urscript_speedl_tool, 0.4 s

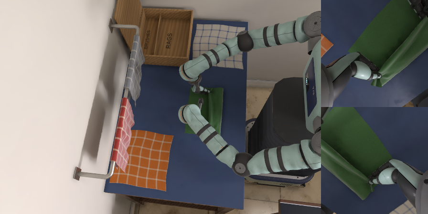R 110 1329 621, 82 57 -10, -57 82 7, 0, tips 11 36 105, 19 42 106, 2 41 106. L 105 1325 440, 81 57 -10, 57 -82 -7, 0, tips 12 -32 106, 20 -41 105, 3 -40 104. Base. Camera 1364, -8 92 38, 100 9 0

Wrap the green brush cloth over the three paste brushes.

speedl(in_tool([0.000, 0.000, 0.000, 0.00, 0.00, 0.00]), a=5) # right
rq_move(211) # right
set_thumb([-0.002, -0.075, 0.017]) # right
set_index([0.004, 0.060, 0.015]) # right
set_middle([0.000, 0.043, 0.006]) # right
speedl(in_tool([0.000, 0.000, 0.000, 0.00, 0.00, 0.00]), a=5) # left
rq_move(211) # left
set_thumb([-0.004, 0.066, 0.018]) # left
set_index([0.005, -0.057, 0.013]) # left
set_middle([-0.002, -0.041, 0.007]) # left
set_base([0.000, 0.000, 0.000])
